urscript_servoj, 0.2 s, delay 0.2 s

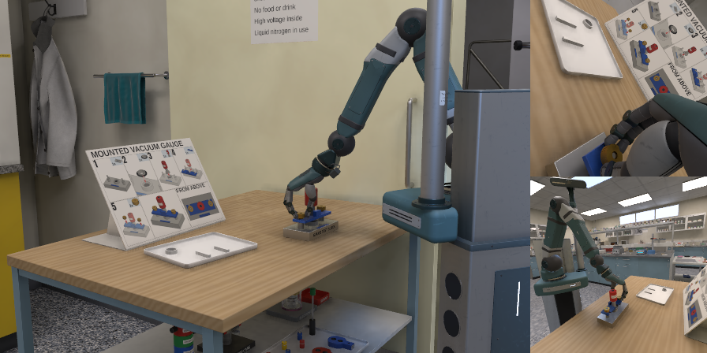R joints -50 17 137 -12 -12, 335 344 74, 11 -6 -99, 50 86 0, 16, tips 12 31 124, 25 61 125, 8 63 125. Torso joints 609. Base. Camera -1207 927 455, 94 -29 -16, -30 -96 -1
servoj([-0.8788, 0.3042, 2.3841, -0.2073, -0.2071])
rq_move(212)
set_thumb([0.012, 0.031, 0.124])
set_index([0.025, 0.061, 0.125])
set_middle([0.008, 0.063, 0.125])
set_torso([0.609])
set_base([0.000, 0.000, 0.0000])

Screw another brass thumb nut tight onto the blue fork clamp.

servoj([-0.8722, 0.3064, 2.3777, -0.1943, -0.1553])
rq_move(251)
set_thumb([0.022, 0.063, 0.111])
set_index([0.021, 0.047, 0.120])
set_middle([0.006, 0.048, 0.118])
set_base([0.000, 0.000, -0.0003])
